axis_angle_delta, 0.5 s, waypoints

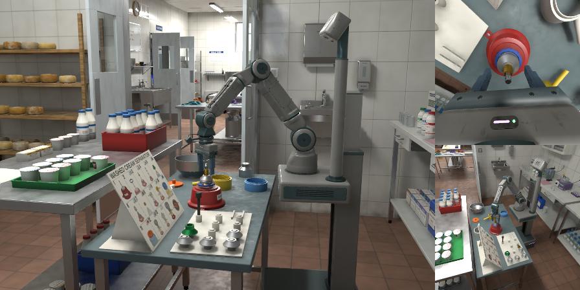R 493 207 158, -1 0 -100, 70 -72 -1, 74. Base. Camera 229 2030 609, 11 -98 -18, -99 -12 0

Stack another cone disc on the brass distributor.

position: -2.9 7.4 7.1; rotation: -0.09 -0.23 0.97 1.2
